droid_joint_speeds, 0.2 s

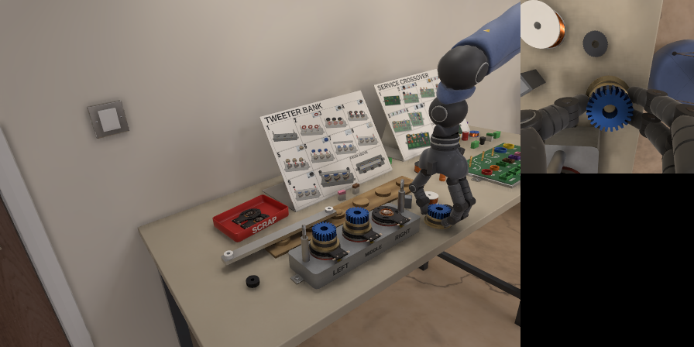R joints 122 42 -122 129 -68 12 3, 592 -207 894, -1 0 -100, -98 17 1, 43, tips 0 -33 175, 15 33 177, -15 32 177. Torso joints 580. Base. Camera 296 594 1382, 71 -58 -40, -66 -74 -11

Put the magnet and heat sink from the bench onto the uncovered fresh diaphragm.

[0.13, 0.03, 0.09, 0.01, -0.09, 0.18, 0.00, 0.82, 0.000, 0.000, 0.000, 0.000, 0.000, 0.000, 0.000, 0.000, 0.000, 0.000, 0.000, 0.000, 0.00]
